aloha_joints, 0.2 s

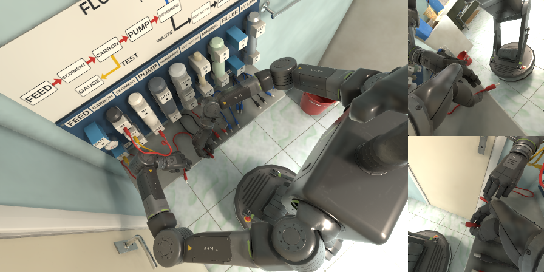R joints 60 12 -82 71 -80 55 157, 391 103 38, -42 11 -90, 24 97 1, 8, tips 15 35 124, 24 57 126, 6 57 125, -10 42 56, -22 42 51. L joints 59 41 -69 70 -75 88 79, 443 231 43, 0 0 -100, 56 83 0, 20, tips 15 -29 124, 23 -65 125, 6 -64 125, -10 -40 66, -22 -39 60. Torso joints 378. Base. Camera 151 279 972, 31 -23 -92, -79 -61 -11
[1.032, 0.710, -1.210, 1.216, -1.311, 1.537, 1.374, 0.21, 0.015, -0.029, 0.124, 0.023, -0.065, 0.125, 0.006, -0.064, 0.125, -0.010, -0.040, 0.066, -0.022, -0.039, 0.060, 1.042, 0.208, -1.424, 1.245, -1.401, 0.961, 2.740, 0.08, 0.015, 0.035, 0.124, 0.024, 0.057, 0.126, 0.006, 0.057, 0.125, -0.010, 0.042, 0.056, -0.022, 0.042, 0.051, 0.378, 0.000, 0.000, 0.000]

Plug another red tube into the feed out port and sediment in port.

[1.026, 0.722, -1.214, 1.233, -1.311, 1.550, 1.349, 0.21, 0.015, -0.029, 0.125, 0.023, -0.065, 0.126, 0.006, -0.064, 0.125, -0.010, -0.040, 0.066, -0.021, -0.039, 0.060, 1.043, 0.208, -1.424, 1.245, -1.402, 0.961, 2.740, 0.00, 0.016, 0.045, 0.121, 0.022, 0.052, 0.124, 0.006, 0.052, 0.123, -0.010, 0.042, 0.056, -0.021, 0.042, 0.051, 0.378, 0.000, 0.000, -0.001]
